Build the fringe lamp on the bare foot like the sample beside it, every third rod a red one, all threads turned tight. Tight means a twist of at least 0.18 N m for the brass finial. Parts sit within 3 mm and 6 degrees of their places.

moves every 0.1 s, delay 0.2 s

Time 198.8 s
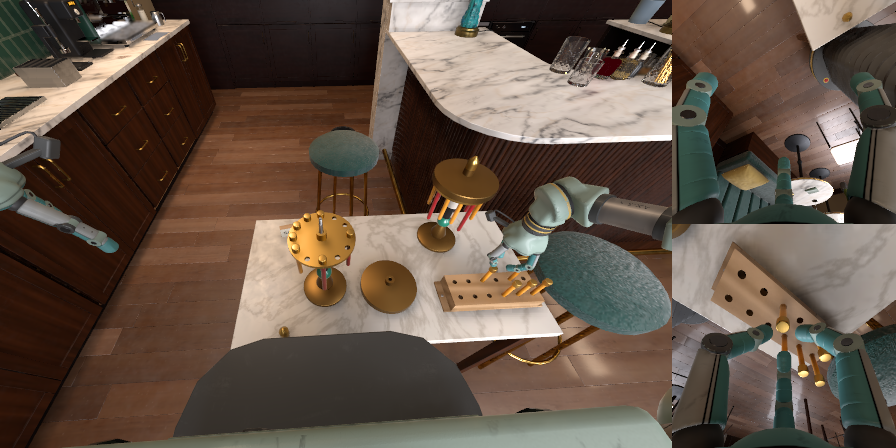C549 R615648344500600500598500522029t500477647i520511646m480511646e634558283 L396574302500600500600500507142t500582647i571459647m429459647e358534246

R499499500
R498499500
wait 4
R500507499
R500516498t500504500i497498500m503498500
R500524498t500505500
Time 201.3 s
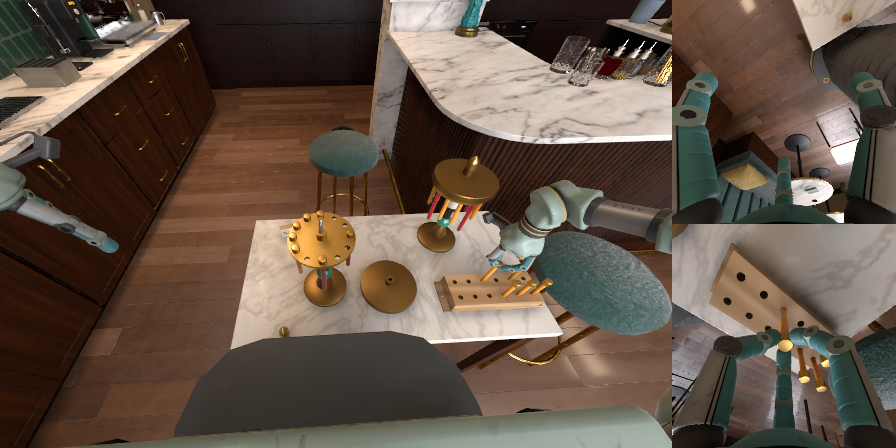C549 R614646344500600500598500522013t500487646i513508646m486508646e635557283 L396574302500600500600500507142t500582647i571459647m429459647e357534246

R464436495
R453445494
R443455492
R436462492
R432468491
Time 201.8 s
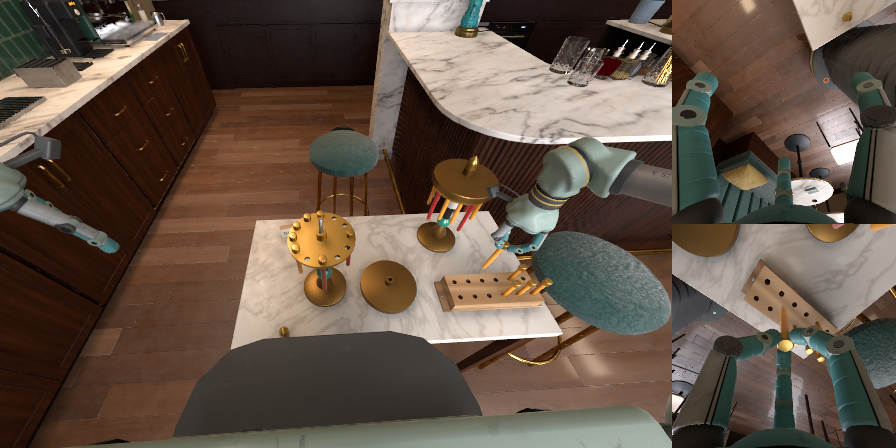C549 R601623343500600501598500522013t500487646i513508646m486508646e635548282 L396574302500600500600500507142t500582647i571459647m429459647e358534246

R430470490
R430471490
R430471490
R430472490e467482539
R430472491
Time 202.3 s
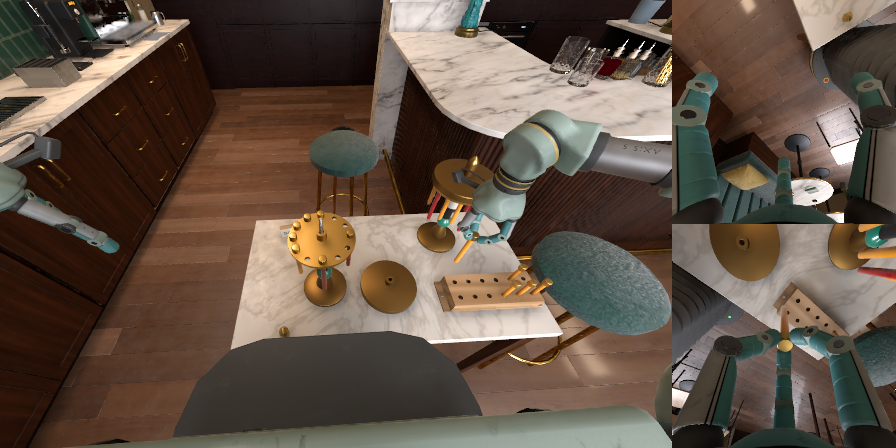C549 R575611339500600500598500522013t500487646i513508646m486508646e628543293 L396574302500600500600500507142t500582647i571459647m429459647e358534246

R430472491
R431472490
R431471490
R431471490
R431471490
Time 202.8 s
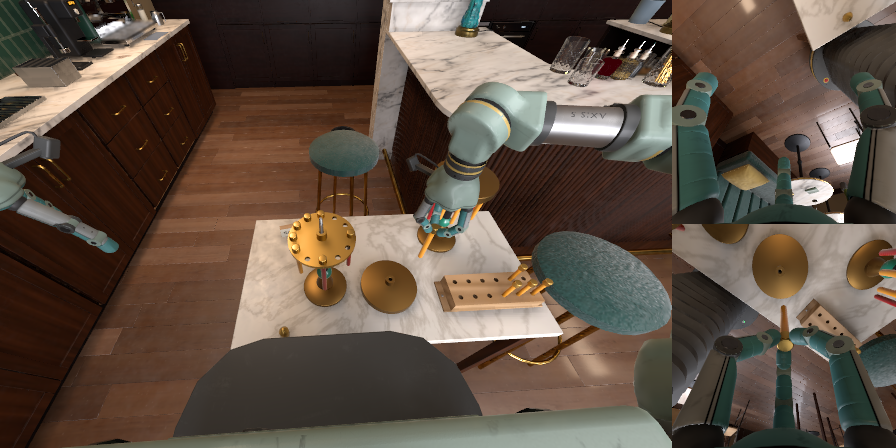C549 R548600336500600500598500522013t500487646i513508646m486508646e612536308 L396574302500600500600500507142t500582647i571459647m429459647e358534246

R430472490
R431472491
R431472490
R431471491
R431472490
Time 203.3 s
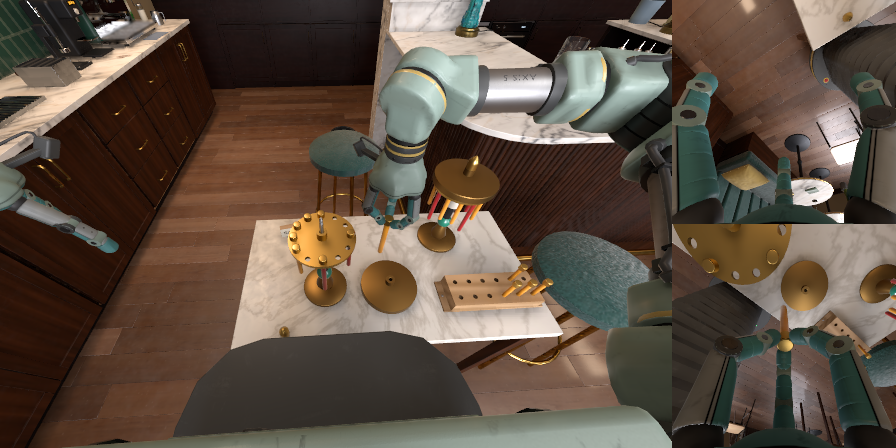C549 R521590333500600500598500522013t500487646i513508646m486508646e590529320 L396574302500600500600500507142t500582647i571459647m429459647e358534246

R431472490
R432475490
R436491491
R444510492
R462526494
